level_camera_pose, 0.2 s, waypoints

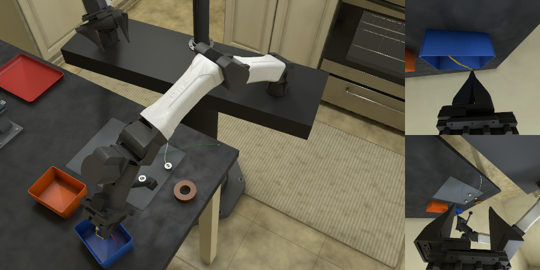R -250 671 849, 32 78 -54, 95 -26 20, 75. L -218 801 337, -41 67 -62, 83 -1 -56, 0. Camera 876, 0 79 61, 100 0 0
R438668462532578446595474520075 L446700334459567438583499444000

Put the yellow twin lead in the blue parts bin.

L447704332459567438583499444000
